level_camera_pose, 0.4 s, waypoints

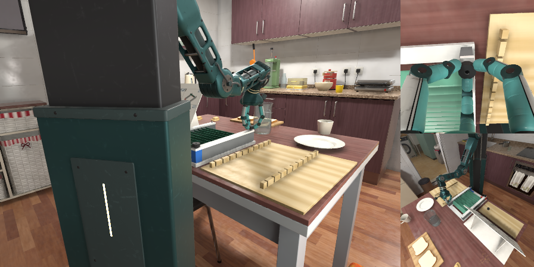R 219 233 976, -1 100 -1, 18 -1 -98, 22, tips 0 -19 152, 17 10 152, -17 10 152. Base. Camera 322, -1 26 97, 100 2 0
R555558494499600499518499402022t500500500i500500500m500500500 B500500500

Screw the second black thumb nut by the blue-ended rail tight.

R555558494500600500484500401026t500497500i502501500m499501500
